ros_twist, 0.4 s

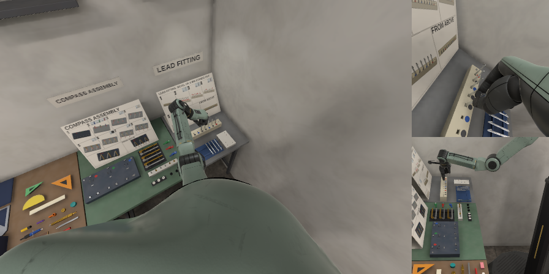R 701 205 904, 1 -7 -100, 62 -78 6, 0, tips 20 47 149, 22 66 150, 8 54 76, -13 52 67. Base. Head 14 56. Camera 99 18 1689, 54 14 -83, 25 -97 0

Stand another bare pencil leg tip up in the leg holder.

twist: {linear: {x: -0.002, y: -0.002, z: -0.009}, angular: {x: 0.65, y: -0.65, z: 0.00}}
gripper: {position: 0.000}
thumb: {thumb_x: 0.000, thumb_y: 0.000, thumb_z: 0.000}
index: {index_x: 0.000, index_y: 0.000, index_z: 0.000}
middle: {middle_x: 0.000, middle_y: 0.000, middle_z: 0.000}
ring: {ring_x: 0.000, ring_y: 0.000, ring_z: 0.000}
cmd_vel: {linear: {x: 0.000, y: 0.000}, angular: {z: 0.000}}
head: {pan: 0.00, tilt: 0.00}
